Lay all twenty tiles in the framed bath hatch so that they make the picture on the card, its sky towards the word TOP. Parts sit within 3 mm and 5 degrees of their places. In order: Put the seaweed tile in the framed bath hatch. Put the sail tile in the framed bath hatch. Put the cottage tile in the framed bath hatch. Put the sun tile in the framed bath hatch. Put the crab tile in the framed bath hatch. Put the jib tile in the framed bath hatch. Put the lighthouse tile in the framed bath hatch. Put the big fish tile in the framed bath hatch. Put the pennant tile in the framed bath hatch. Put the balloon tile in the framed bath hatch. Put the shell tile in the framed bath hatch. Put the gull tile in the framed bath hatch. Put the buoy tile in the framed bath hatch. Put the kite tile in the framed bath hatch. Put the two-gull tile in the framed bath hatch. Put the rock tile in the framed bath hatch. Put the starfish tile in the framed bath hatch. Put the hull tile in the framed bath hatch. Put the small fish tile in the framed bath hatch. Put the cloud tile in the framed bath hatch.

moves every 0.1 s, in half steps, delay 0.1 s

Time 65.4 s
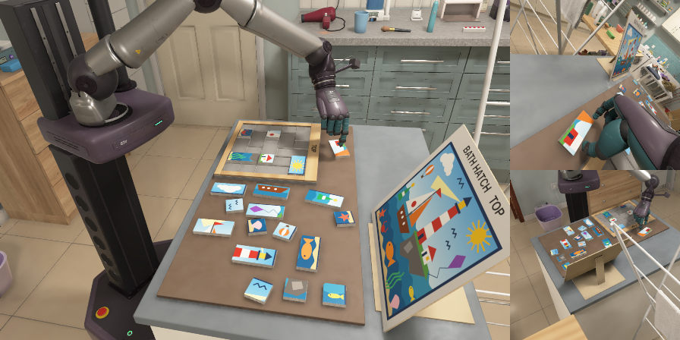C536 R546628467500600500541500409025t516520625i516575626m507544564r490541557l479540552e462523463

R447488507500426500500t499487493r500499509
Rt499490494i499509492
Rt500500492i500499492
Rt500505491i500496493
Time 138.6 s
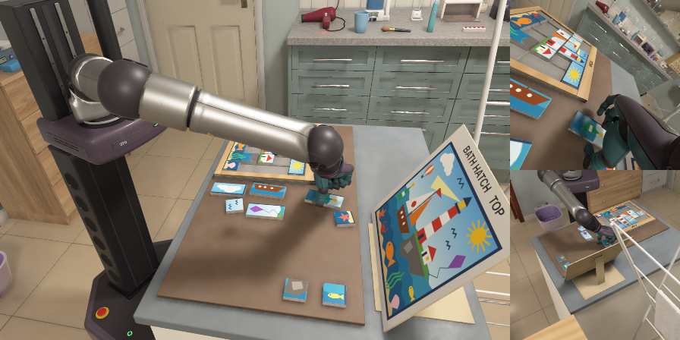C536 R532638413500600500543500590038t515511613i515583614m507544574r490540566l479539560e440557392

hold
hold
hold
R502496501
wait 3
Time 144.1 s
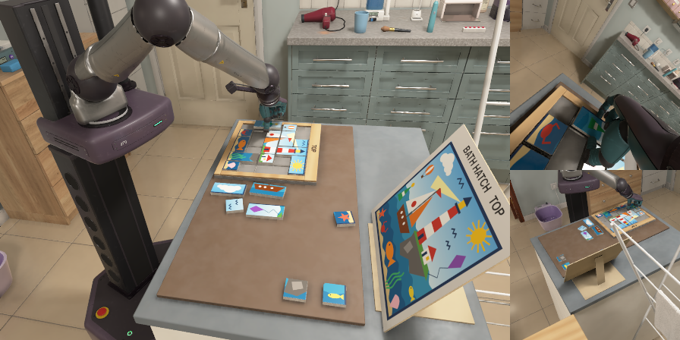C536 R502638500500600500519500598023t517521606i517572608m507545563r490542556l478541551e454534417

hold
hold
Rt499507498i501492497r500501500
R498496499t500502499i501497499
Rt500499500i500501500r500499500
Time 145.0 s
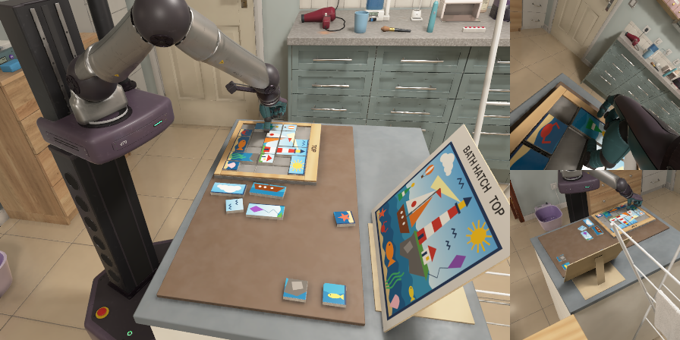C536 R502637500500600500519500598032t515515609i516579610m507545564r490541557l478541552e454533417

R495458453t500496504m500498508r500499507l501498506
R494462413i500501501m500500506r500499505
R490468375m500501504r500499503l500500503e427506419
R489480345r500500502l500500502e413518407
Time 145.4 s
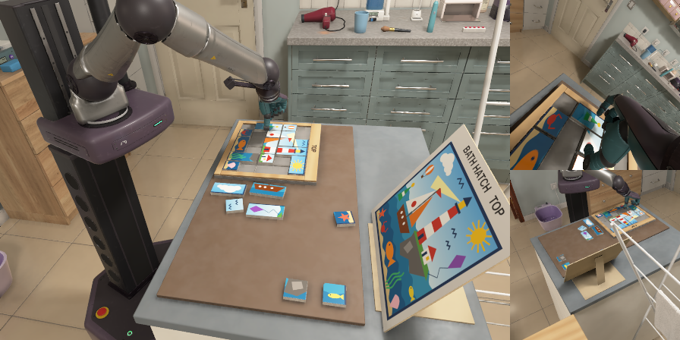C536 R502631492501600500519500598038t515511613i515583614m507543572r490540563l479539557e449531413

R488488325r500500502e407526405
R488494315m500500501
R485498311r500500501l500500501
R487502310
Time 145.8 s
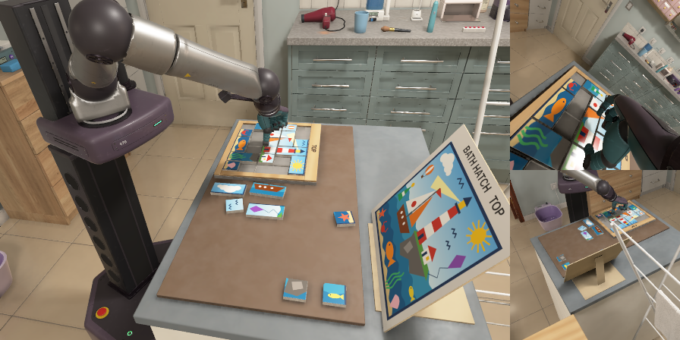C536 R500629461501600500519500598038t515511613i515583614m507544574r490540565l478539559e430535395

R485508308
R487516310
R485524311
R486528321
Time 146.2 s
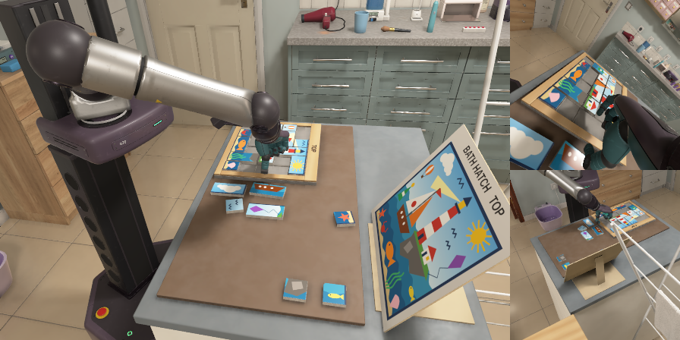C536 R498631430501600501519499598038t515511613i515583614m507544574r490540566l478539560e418541387

R487530337
R491530371
R492526408
R495518446
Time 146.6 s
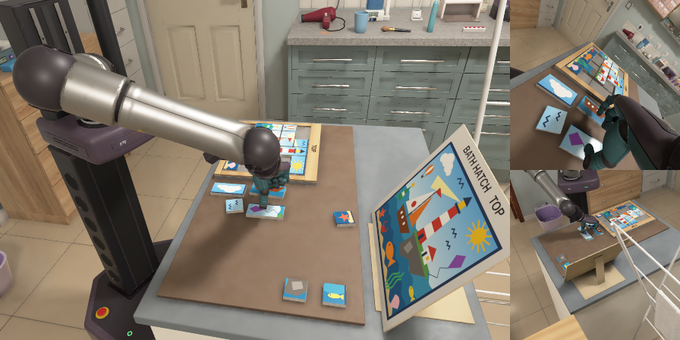C536 R497636408501600501519499598038t515511613i515583614m507544574r490540566l478539560e415548383

hold
hold
hold
hold
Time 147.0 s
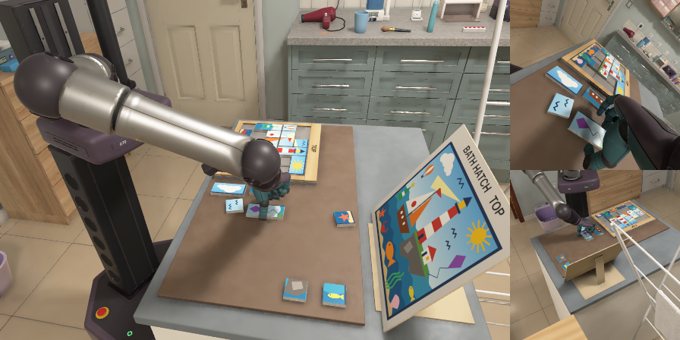C536 R496638404500600500519500598038t515511613i515583614m507544574r490540566l478539560e415549383

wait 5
R501520503t501505493i501495493
R502536504500498500500
R502538504t501504495i500496495
Rt501504498i500496499
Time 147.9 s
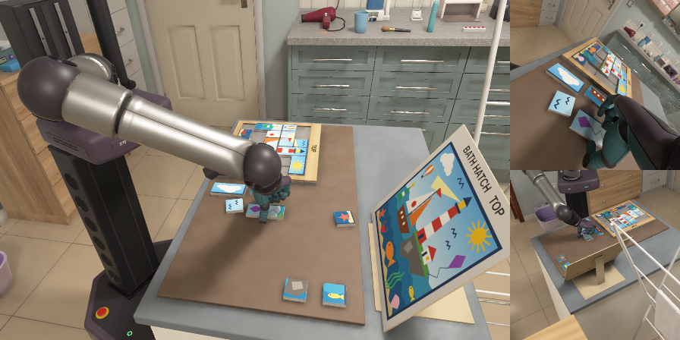C536 R497642405500600500518500598029t516516607i516578607m507544574r490540566l478539560e416552382

Rt501505500i501495500
Rt501505500i501495500
Rt500499500i501495500
Rt500500499i500499500
R497498501t500504499i500496498m500500498r500501498l501500498
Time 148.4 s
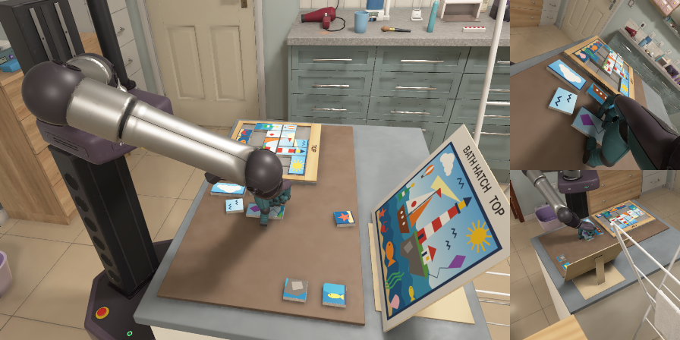C536 R497643405500600500518500598024t516519606i517572608m507544574r490540566l478539560e417552382

R497494501t500509498i501493497m500500497r500500497
R497482501t500509498i501492497m500500497r500500497l501500497
R498468503500502500500t501509498i501491497m500500497r500500497e492488502
R499458509500516500500t501510498m500500497r500500497l501500498
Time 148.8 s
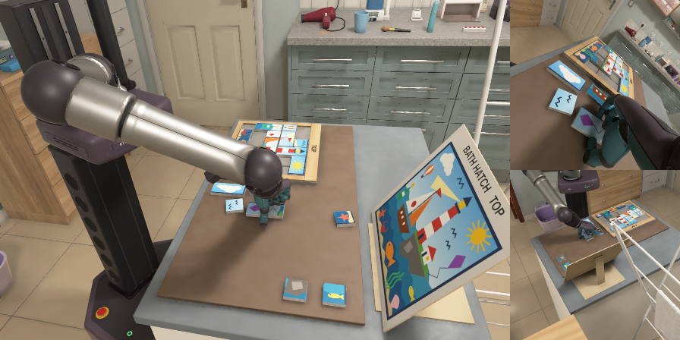C536 R497641405500600500518500598023t516520606i517572607m507544571r490540562l479539556e416551382

R500454514500532500500m500500497r500500497l500500498
R501456527500562500500m500500497r500500497l500500498
R503462538500588500500
R503468548500612500500m500500497r500501498l500501498
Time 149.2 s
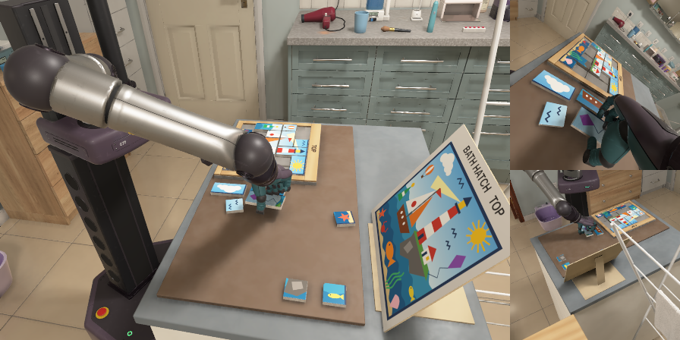C536 R497634408500600500544500590022t516521607i517572607m507544567r490540559l479539554e410543384

R505472554500626500500
R504480558500634500500m500500497r500501498l500501498
R503488560501634498500
R503492553499624497500
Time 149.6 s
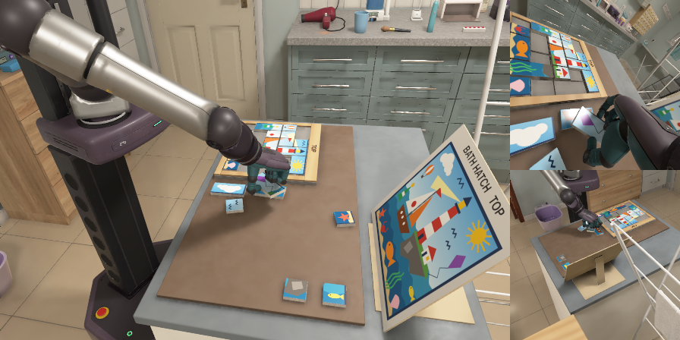C536 R498631417498600500591502541022t516521607i517572607m507544563r490541557l478541552e410521397

R502494543499610497500m500501499r499502499l500501499
R502492536498600496500e599408686
R503490531498592496500e589434679
R503490528497586498500e577454668
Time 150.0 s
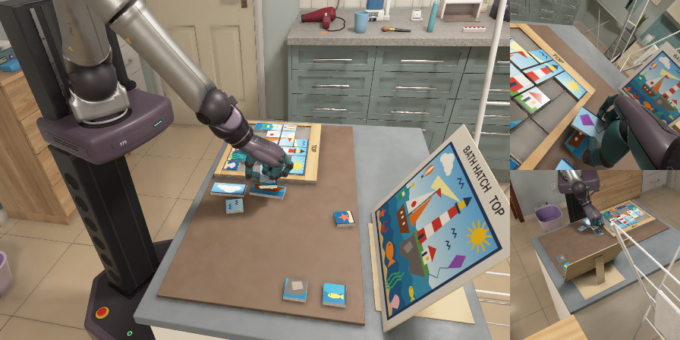C536 R499631425499600502599501485023t516521607i517572607m507545563r490543556l478542551e425505424

R503492528497584498500e563472654
R501494530496582499500e555484644
R503496531497582501500e547494631
R501496534497582501500e540502595
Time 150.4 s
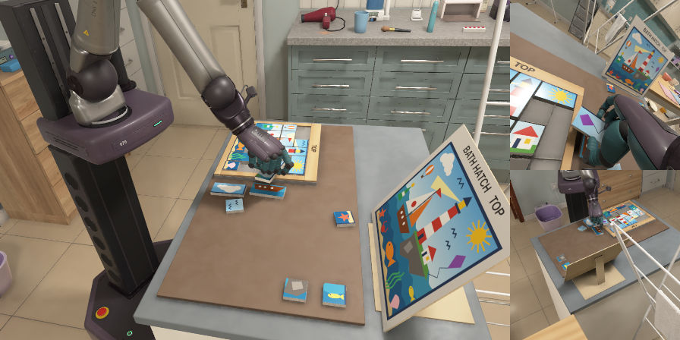C536 R500631429501600501582500443023t516521607i517572607m507545563r490543556l478542551e434501446

R501498537499588502500e537512559
R500500543499602502500e545522538
R498506552501616503500e558534532
R498514559502620504500e569546530
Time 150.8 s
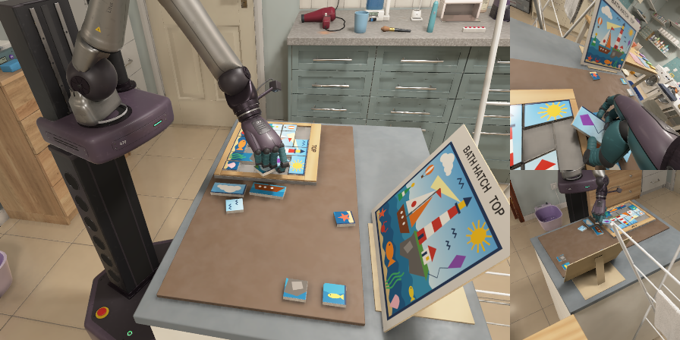C536 R502630434502600499542499409023t516521607i517572607m507545563r490543556l478542551e441503455

R497524558502614504500
R496528548502590504500
R498526535501566503500
R498518521502538501500
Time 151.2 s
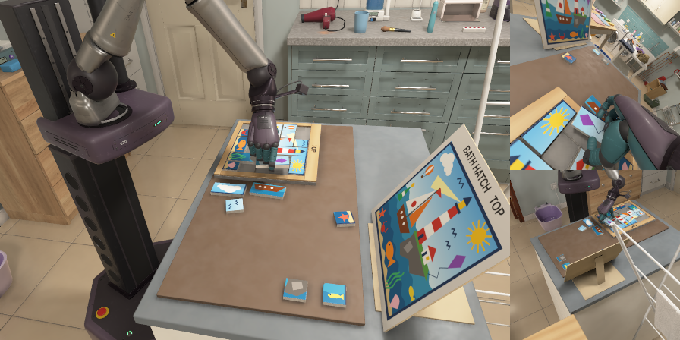C536 R501634442501600500489500401023t516521607i517572607m507545563r490543556l478542551e451511458

hold
R498502503
hold
hold
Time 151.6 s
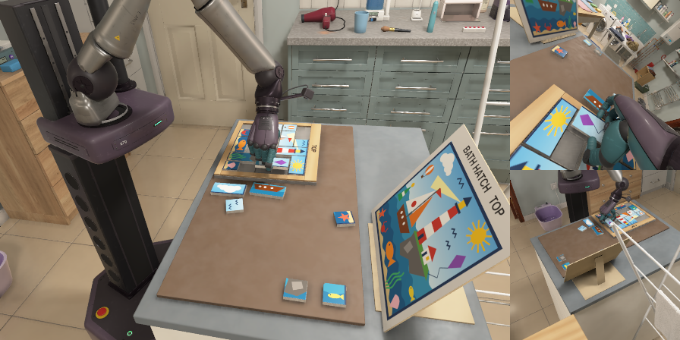C536 R502635443500600500481500402023t516521607i517572607m507545563r490543556l478542551e453513458

hold
hold
R497498498
hold
hold
R497498498
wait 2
R498500499
R496506502
R493514503
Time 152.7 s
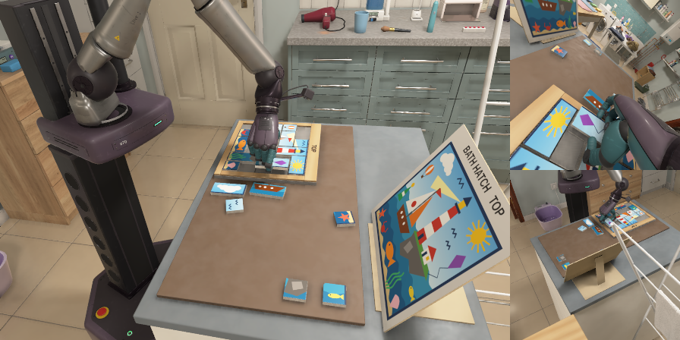C536 R501636443500600500481500402023t516521607i517572607m507545563r490543556l478542551e453513458

R493516503
R494516501
hold
hold
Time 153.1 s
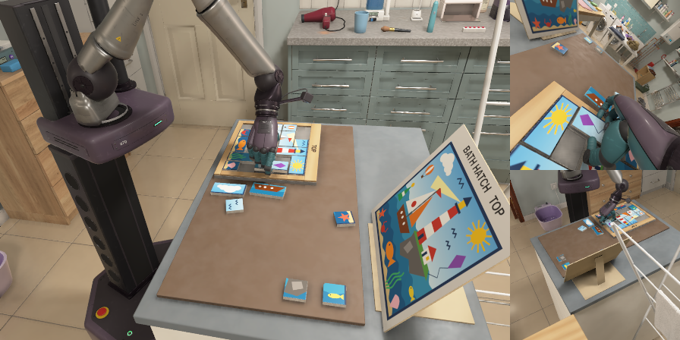C536 R501638443500600500481500402023t516521607i517572607m507545563r490543556l478542551e454514458

hold
Rt501507498i501493499
Rt500503499i500497499
R498496499t500499500i500501500
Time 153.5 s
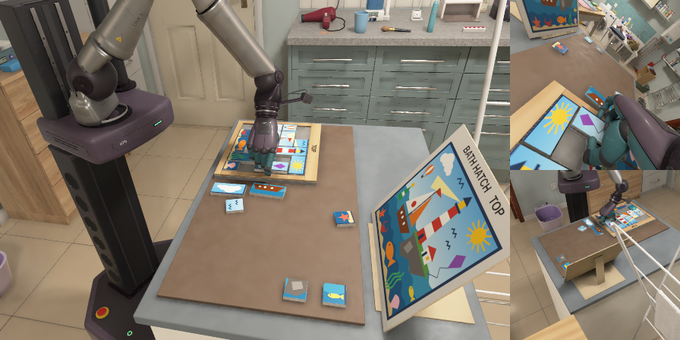C536 R501638443500600500481500402023t516521606i517572608m507545563r490543556l478542551e454514458

R498494499t498496500i500503499
R498484499t499495501i500505500
R497474498500504500500t499491506i499509507m500499505r500498504l500498504
R487464487500516500500t500494506i499506507m500499506r500499504l500499503
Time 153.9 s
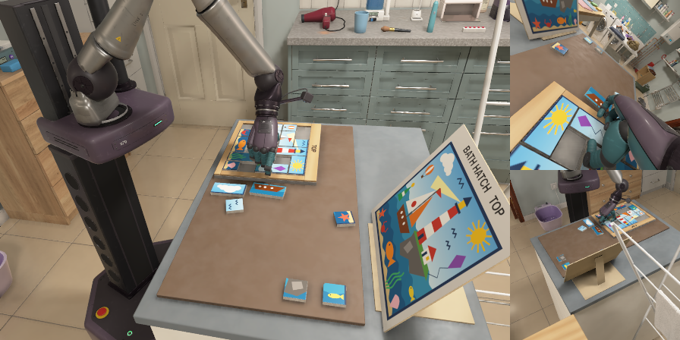C536 R501637443500600500481500402032t515515609i516579610m507545564r490542557l478541552e453513458

R476460472500534500500i499504504m500500506r500498507l501498505
R456466444500564500500t500499502m500500506l501500503
R441476419500592500500m500500505r500500503l500500503e493500464
R424496398500616500500r500500502l500500502
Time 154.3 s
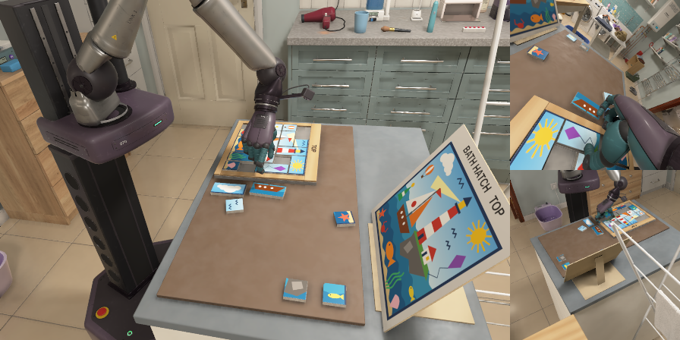C536 R496631436501600500454500411038t515511613i515583614m507544572r490540563l478540557e451511454

R417512388500630500500m500500502r500500502
R417524388502630501500r500500502l501500501e505534392
R422528394502622501500l501500501e491540363
R436528416502598501500e483540368
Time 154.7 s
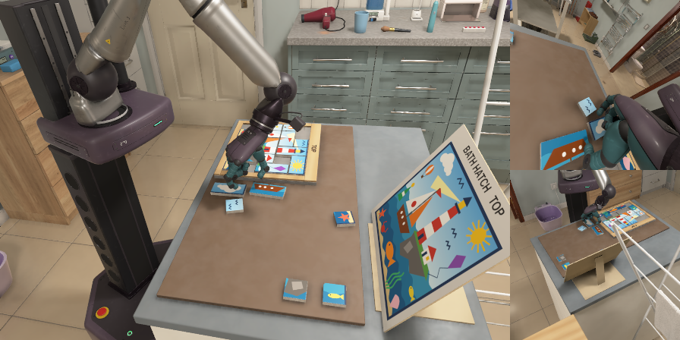C536 R485634421501600500411501454037t515511614i515583614m507544574r490540566l479540558e451514446

R452524439500572500500l500499501e479534392
R470516465500542500500e486524432
hold
hold
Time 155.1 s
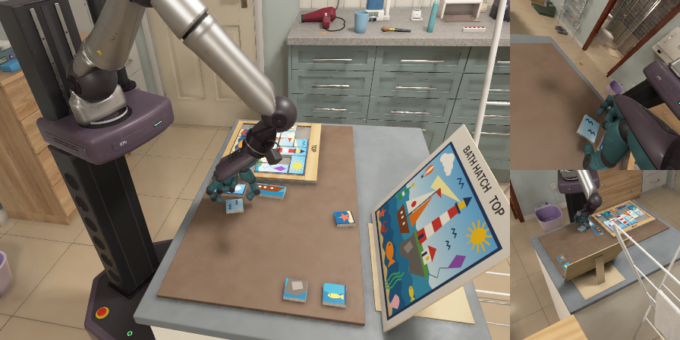C536 R478637411500600500400500492037t515511614i515583614m507544574r490540566l478539560e448519426

hold
hold
hold
R498520499t501505494i501495494e507518483
R498536499e510530471
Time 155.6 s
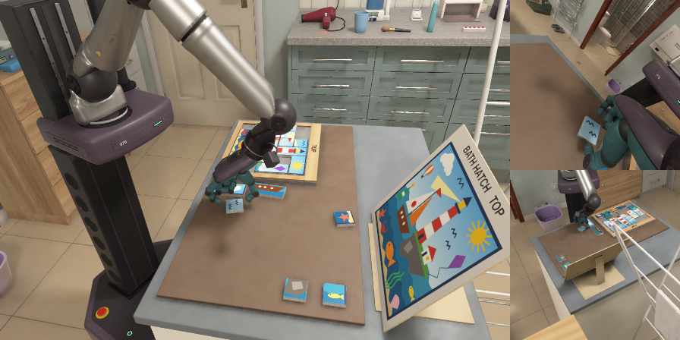C536 R478638411500600500400500493035t515513612i515581612m507544574r490540566l478539560e448520425

R498536499t501504495i501496496e510530471
R497522501500500500500t500503498i500496499
R497508501t500504499
Rt501505499i501495499
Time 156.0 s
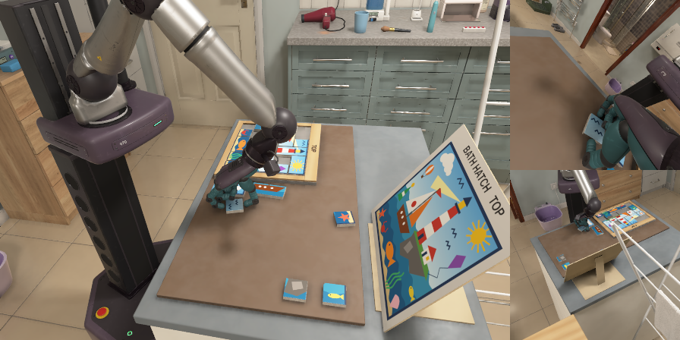C536 R477643411500600500400500493027t516518607i516575608m507544574r490540566l478539560e449523422

Rt501505500i501495500
Rt500501500i500498500
R498498499t500501499i500497499m500500499
R498494499t500505498i501494497m500500497r500500497l501501498e493504488
R498484499t500509497i501491496e484500482
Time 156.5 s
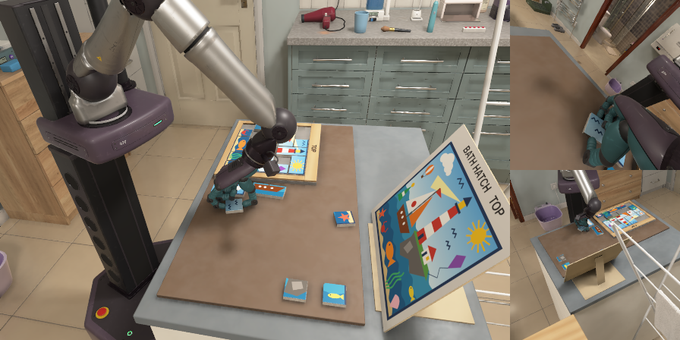C536 R478643411500600500400500493024t516520607i517573608m507544574r490540566l478539560e449524421

R499470502500498500500i501492497m500500497r500500497l501501497e478490485
R504460508500484500500t501510498i502490498m500500497r500500497
R510454517500466500500m500500497l500500498
R522456532500436500500m500500497r500500497l500500498
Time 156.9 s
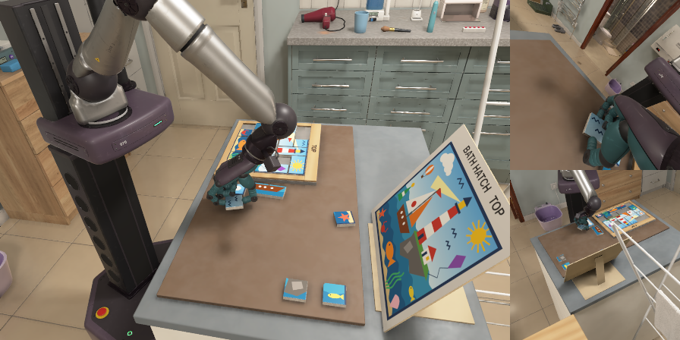C536 R478638411500600500401500489022t516521606i517572608m507544569r490540562l479540556e446521421

R532462549500408500500m500500497l500500498
R543468561500384500500m500500497r500501497l500501498
R549474567500370500500e496460567
R551480571498362499500m500500497r500501498l500501498e492458569
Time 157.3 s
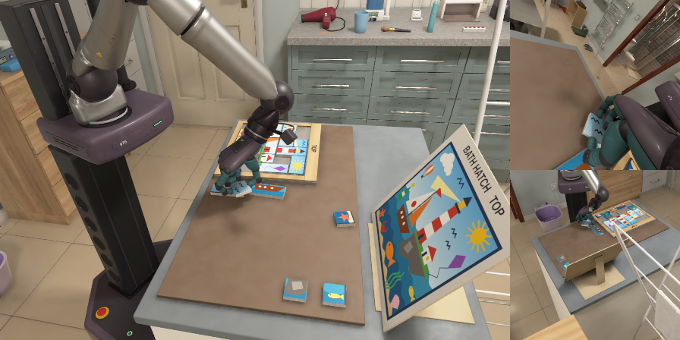C536 R483633417500600500413500450022t516521607i518572608m507544566r490541559l479540554e446517427

R553486572498358499500e486460563
R552490574498358499500
R552494574500358500500m500501499r500501499l500501499
R552496574500356500500
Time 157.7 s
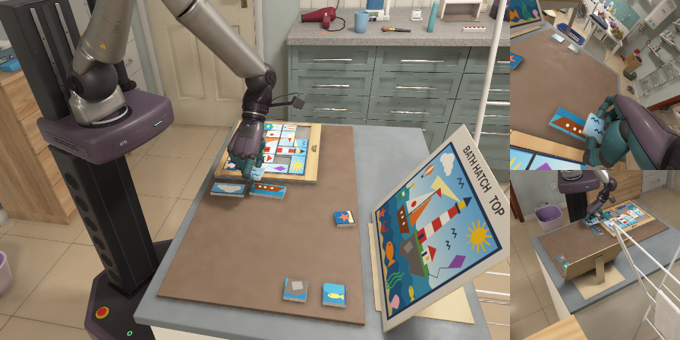C536 R492631429500600500481500402022t516521607i518572608m507544563r490542557l478541552e443509438

R552498574500356500500
R552500574500356500500
R550502575500358500500
R547510570501366498500
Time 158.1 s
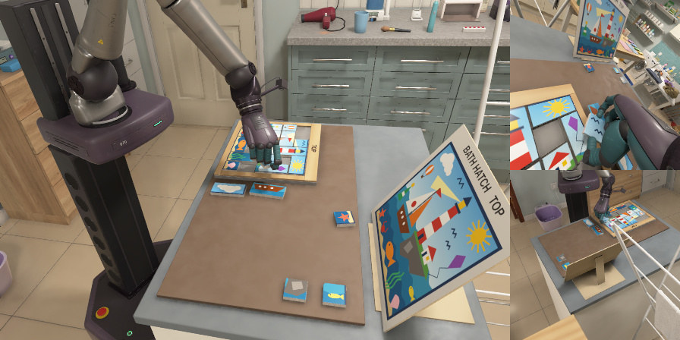C536 R500631439500600500548500412023t516521607i518572608m507545562r490542556l478542551e440506439

R539518563501378498500
R530524549501402498500
R521524533501428498500
R512516518501458498500
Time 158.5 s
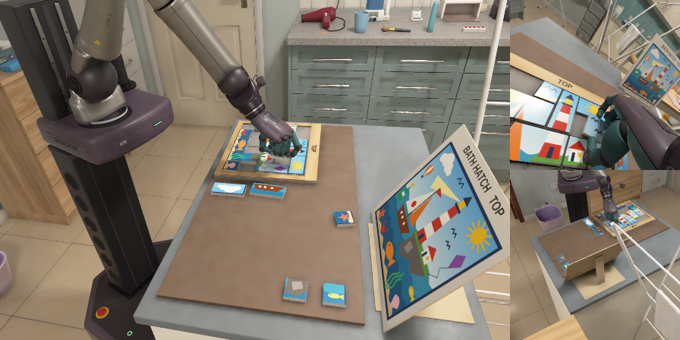C536 R508634451500600499595500468023t516521607i518572608m507545562r490542556l478542551e439508434

hold
R501502503
hold
hold
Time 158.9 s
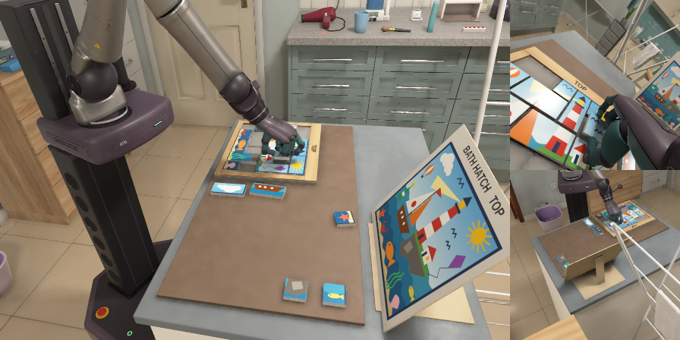C536 R509635453500600499598500481023t516521607i518572608m507545562r490542556l478542551e440509432

hold
R498506499
R497514501
R497518501
R497516501
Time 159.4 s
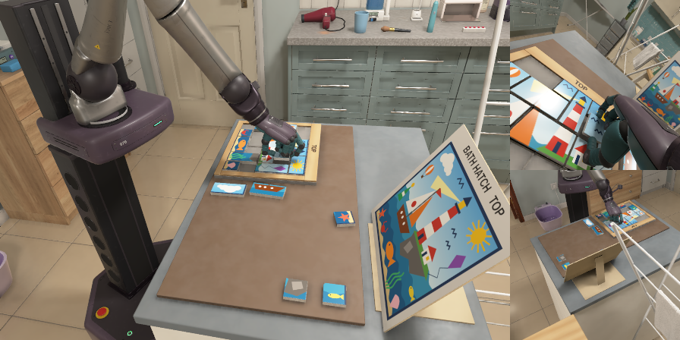C536 R509637453500600500598500480023t516521607i518572608m507545562r490542556l478542551e441511431

R498510499
hold
hold
hold
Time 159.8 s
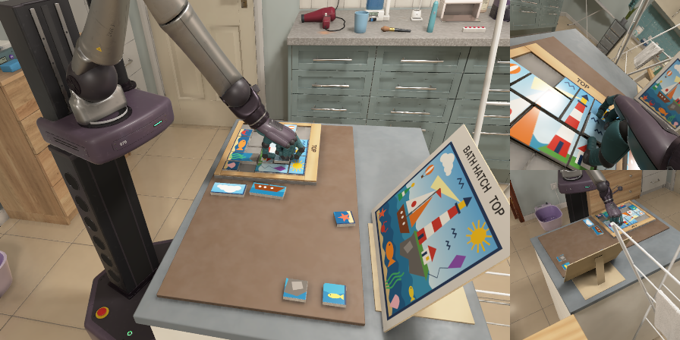C536 R510638453500600500598500480023t517521607i518572608m507545562r490542556l478542551e442512430

Rt501507498i500493497r500501499
R498498499t500503499i500497499r500501500
Rt500499500i500501500r500499500
R497494501t498497500i500503500r500499500
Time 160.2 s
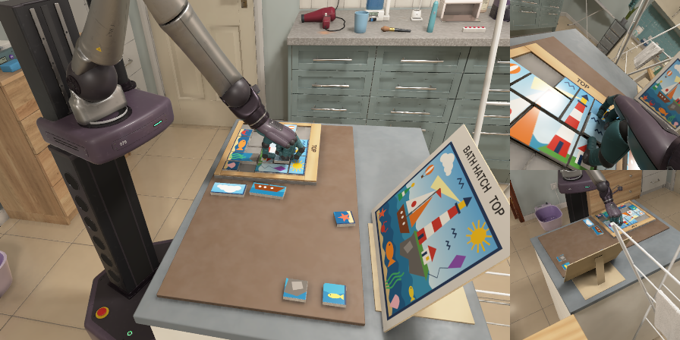C536 R510638453500600500598500480024t517520607i517572608m507545562r490543556l478542551e442512430

R497486501t499495500i500505500e491490503
R497474498t497489508i499511507m500499505r500499504l501498502e483482508
R496464481t499493506i498508507m500498507l500499503e471472511
R496458456t500497503m500499508r500499507l500499504e461468512
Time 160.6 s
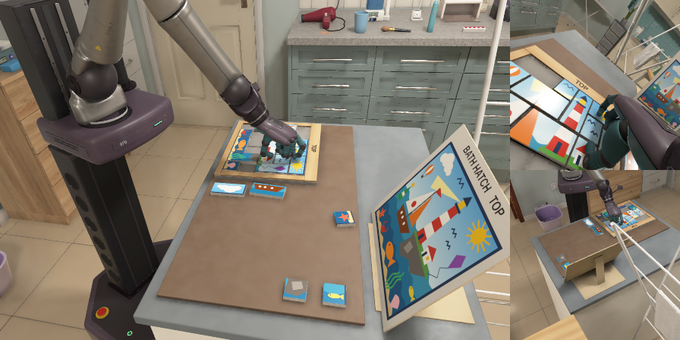C536 R510635452500600499598500480038t514511613i516583614m507544567r490541559l478541553e440509431

R496460420t501500500m500500506l500499503e454470500
R497466384m500500504r500500504l500500502e452478485
R498478354502502501500m500500503l501498503e458492466
R496488335r500500502l501499503e465502455
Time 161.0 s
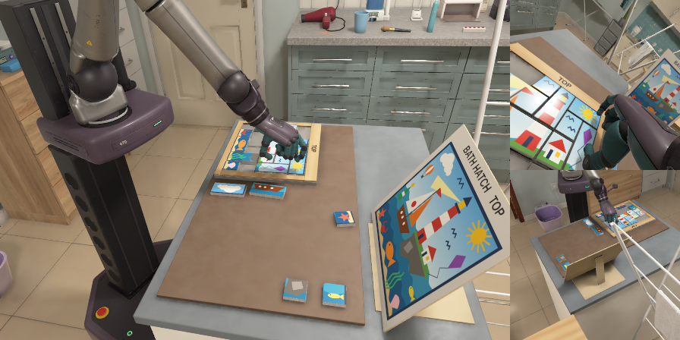C536 R509630437500600500598500480037t515511613i515583615m507543573r490541565l478540557e432506430

R495494325e473512450
R495498322500502500500l500500502
R493498321l500500501
R495498322
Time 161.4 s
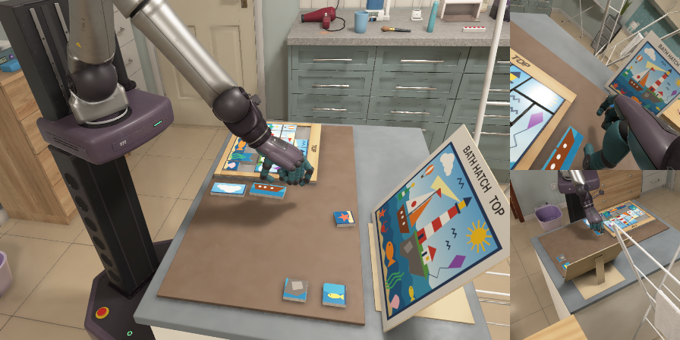C536 R509630409499600500598501479037t515511613i515583615m507543574r490540566l479539560e429508423

R496502321498504499500e502534448
R494508320e507544440
R494516320e511556435
R495522322500502500500e516566434
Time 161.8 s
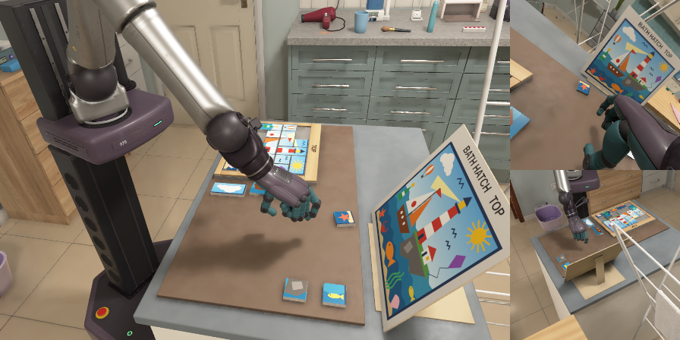C536 R509631381500600500597500478037t515511613i515583615m507543574r490540566l479539560e430514414

R494528334e518574435
R494528349e518574437
R494528380498502499500e515566450
R496524413
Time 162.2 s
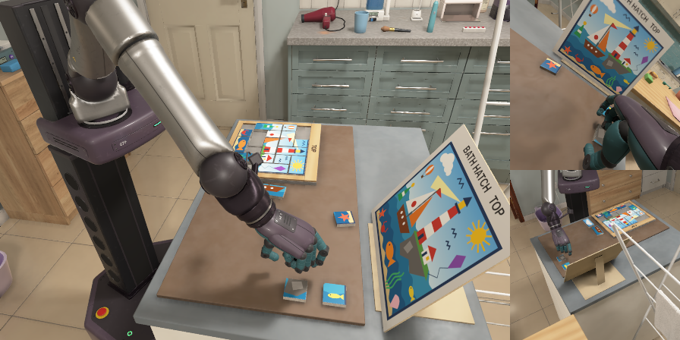C536 R509635356499600501597501477037t515511613i515583615m507543574r490540566l479539560e433525405

R496518449
hold
hold
hold
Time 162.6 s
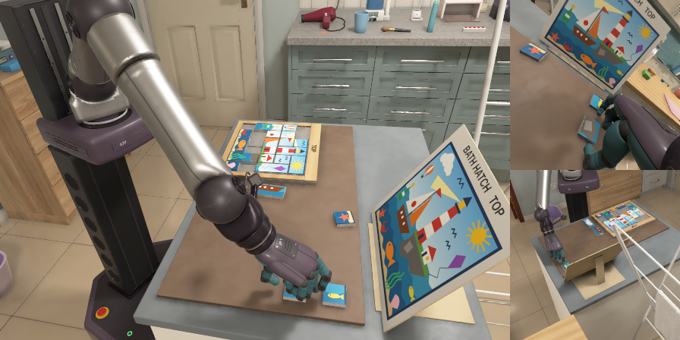C536 R508638349500600500597500477037t515511613i515583615m507543574r490540566l479539560e434529402

hold
hold
hold
R501498503
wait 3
R501518503t500504496i501495493
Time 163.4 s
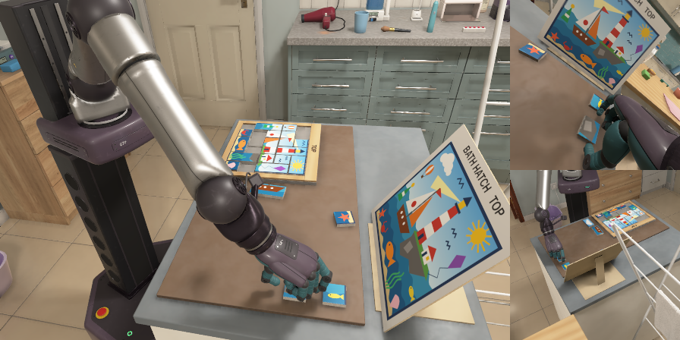C536 R508638349500600500597500477037t515511613i515583615m507543574r490540566l479539560e434529402

R501534503500498500500t501505494
R501536503t501505495i501496495
Rt501503497i501496499
Rt500504499i500495500
